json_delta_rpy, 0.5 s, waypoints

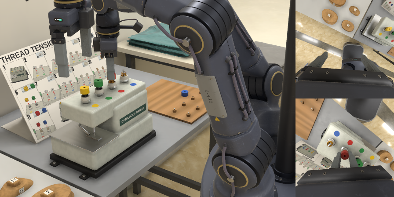R 495 -151 239, 0 0 -100, -33 94 0, 24. L 424 223 430, 0 0 -100, 0 -100 0, 110. Base. Camera -12 1118 808, 27 -86 -43, -96 -28 -3

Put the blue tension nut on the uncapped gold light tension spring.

{"right": {"position": {"x": 0.5, "y": -0.1, "z": -0.2}, "rotation": {"roll": 0.0, "pitch": 0.1, "yaw": 10.8}, "grip": 0.34}, "left": {"position": {"x": 0.1, "y": 0.1, "z": -0.1}, "rotation": {"roll": 0.0, "pitch": -0.1, "yaw": 0.0}}}
